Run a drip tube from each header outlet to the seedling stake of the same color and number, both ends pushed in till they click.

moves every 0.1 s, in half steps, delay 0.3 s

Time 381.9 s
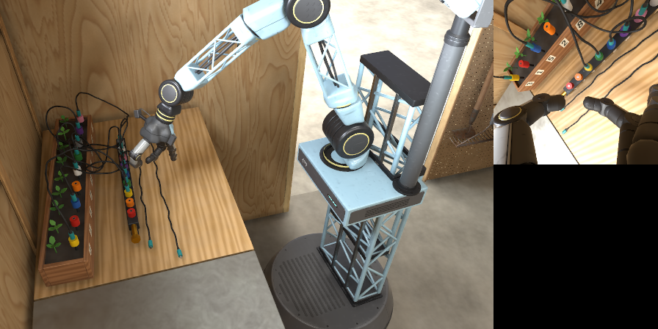C541 R420745534457589481548539579027t500472658i530625657m500522660r470625657e541612545

R562514414493524471500t500501500i500500501m500500499r500500499
R563516415494524470500t500502500m500503501r500501499
R559522419496524469500
R552534420499524469500i500501499
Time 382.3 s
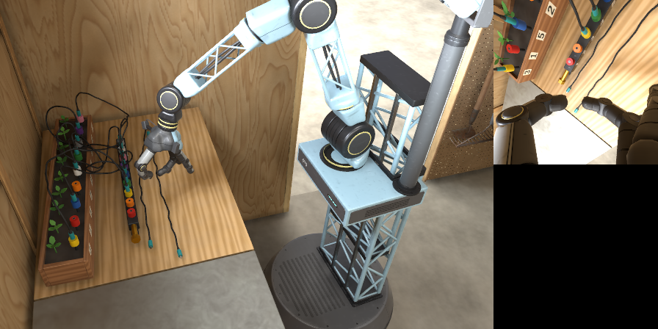C541 R432746519473594479567534566020t500475657i530624657m500518659r470623658e544612537

R542544421500524470500e471524453
R529556422503524470500
R522568429504524472500i500502498
R513578437503520476500
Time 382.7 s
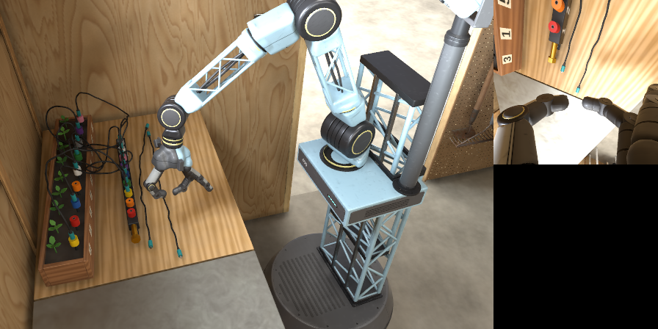C541 R446752499492598480586517549021t500476658i530623658m500521660r470625657e542615526

R511576450502516482500
R506566471501510489500
R504550483500506494500
R502534493
